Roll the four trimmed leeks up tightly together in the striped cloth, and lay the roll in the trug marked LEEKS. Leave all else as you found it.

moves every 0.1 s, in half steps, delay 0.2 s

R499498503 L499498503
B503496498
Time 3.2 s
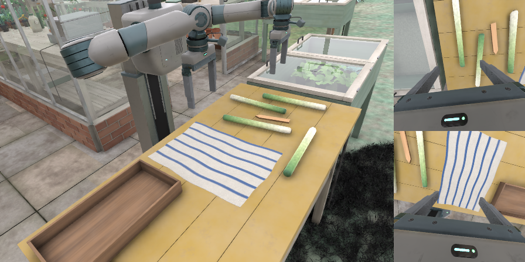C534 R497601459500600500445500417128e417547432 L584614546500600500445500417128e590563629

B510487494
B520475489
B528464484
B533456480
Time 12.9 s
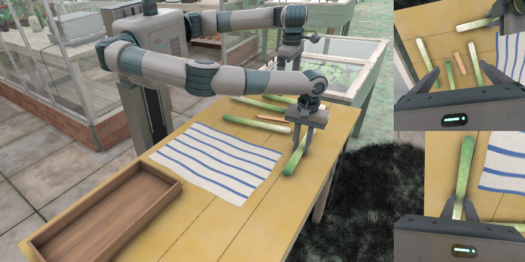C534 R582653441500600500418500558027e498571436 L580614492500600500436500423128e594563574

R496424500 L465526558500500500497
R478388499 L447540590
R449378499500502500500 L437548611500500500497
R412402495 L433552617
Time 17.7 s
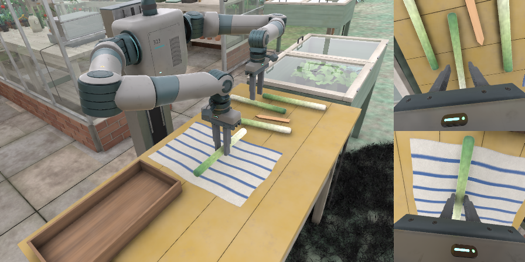C534 R511644436500600500423500564027e437559396 L558642532500600500436500423056e593579609

R496500502 L498500501500500500497
R497518503 L499526503
R497540503500502500500 L497554503499500498500e496522502
R499552503 L498568505e494532507
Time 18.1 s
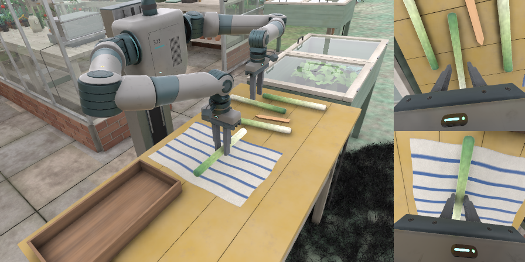C534 R511645436500600500423500564027e437559396 L558642532500600500436500423050e593580609

R499548503 L497562503
R498530501 L499540503
L498520501500500500497
L498506501
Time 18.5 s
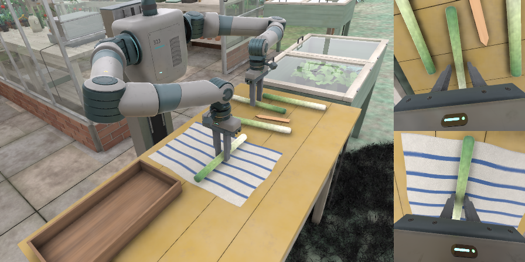C534 R511652436500600500423500564027e439564396 L558652533500600500436500423050e592584610

hold
hold
R498498501500500500510 L498498501500500500497
R499498503500500500507
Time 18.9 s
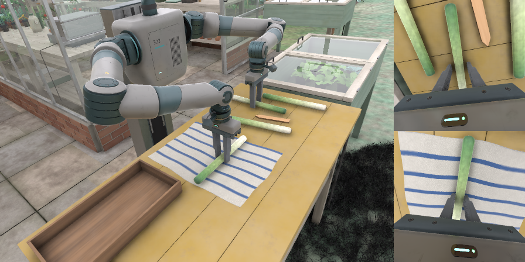C534 R511653436500600500424500564027e438564396 L558653533500600500436500423047e592585610

L498498501500500500497
hold
L498498501500500500497
hold
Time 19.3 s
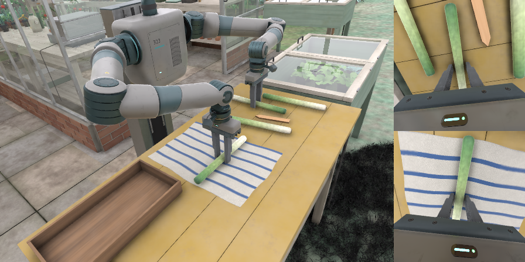C534 R511653436500600500424500564034e439564396 L558653533500600500436500423041e592585610

L498498501500500500497
hold
L498498501499500498497
hold
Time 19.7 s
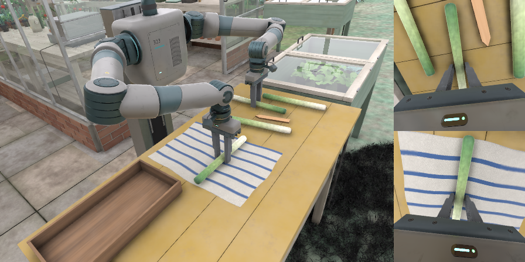C534 R511653436500600500424500564034e439564396 L558653533500600500436500423035e592585610

L498498501500500500497
hold
L498500501500500500497
hold
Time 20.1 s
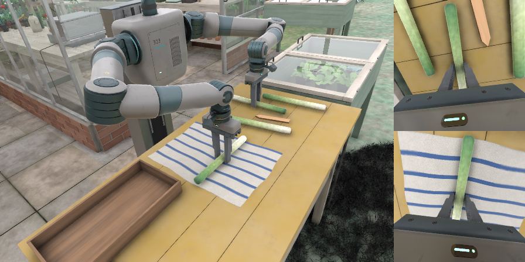C534 R511653436500600500423500564034e439564396 L558653533500600500436500423029e592585610

L498500501500500500497
hold
R499478498 L498478501
R499436498e493462499 L498436501
R494400487e485442500 L492398488500496500500
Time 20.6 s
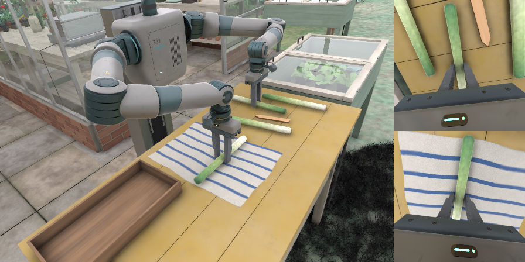C534 R511653436500600500423500564034e439564396 L558653533500600500436500423027e592585610

R486384465e463438495 L479382470499484498500
R476402434e443454491 L463398444500472500500
R467436401e426474488 L451432421502460499500
R461468377e419492487 L441464406502454499500
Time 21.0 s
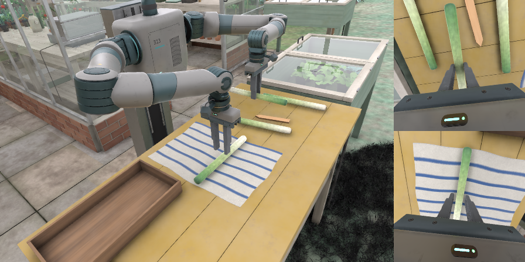C534 R509637432500600500424500564034e433555396 L556638529500600499441500419027e594577604

R457488364e420502489 L436486400502450499500
R455494360 L435494398500450500500
R455498360500500500500 L435496398500448500500
R456500362 L436496400497448499500
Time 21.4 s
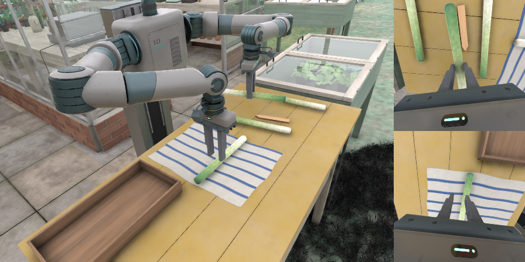C534 R503634412500600501423500564034e420554394 L546633514500600501464501407027e595575582

R456500362 L435498398497448499500
R455500360 L435498398497448499500
R455498360e473504499 L435498398498448501500
R455498360 L436496400498448501500
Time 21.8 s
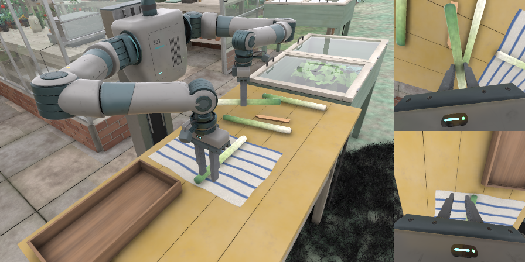C534 R496634390500600501423499564034e411557393 L536633498501600501491501400027e590576561

R458498361 L436496400498450501500
R463498381 L436496400500450500500
R475498421 L436498400499448498500
L436498400497448499500
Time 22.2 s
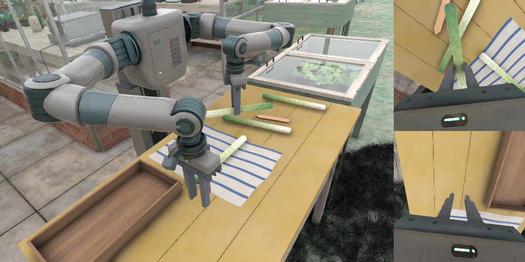C534 R489634368500600502423499564034e408558393 L526633482500600501519501402027e583577543

L437498401497448499500
L437496401497448499500
L436496400498448501500
L436498400498450501500
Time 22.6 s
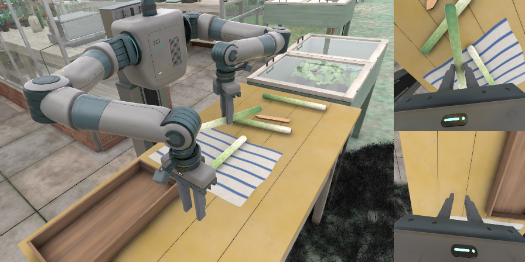C534 R488634363500600501423500564034e408558393 L516633466500600501546501411027e573576527

L436504400498450501500
L441522410497454499500
L454558429497462499500
L468574451497474499500
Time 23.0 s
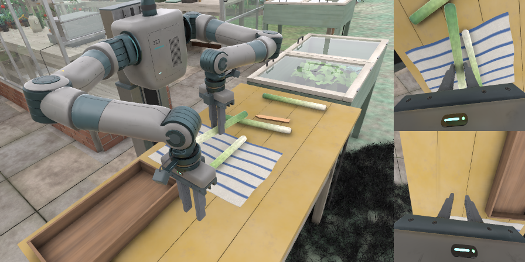C534 R488634363500600501423500564034e408558393 L506634450500600501569501427027e560576514

L484560474
hold
L497510499
hold
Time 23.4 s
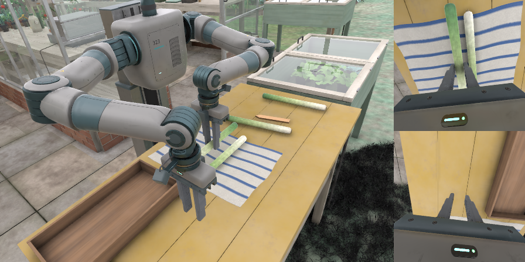C534 R488634363500600501423500564034e408558393 L502644443500600501577501436027e554581509

hold
hold
hold
hold
R500496504 L501496506
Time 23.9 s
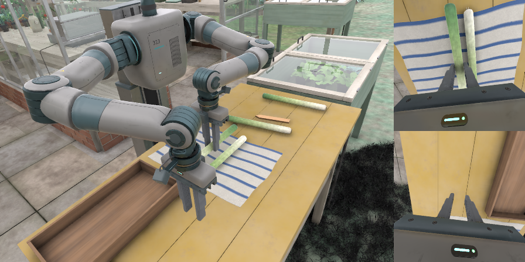C534 R488634363500600501423500564034e408558393 L502645443500600500577500436027e554582510

hold
hold
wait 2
L501520502
L501542502
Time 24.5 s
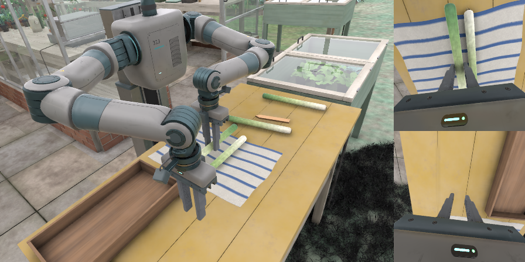C534 R488634363500600501423500564034e408558393 L502644444500600500577500436027e555582510

L501552502
L501546502
L501528502
L499514503500498500507
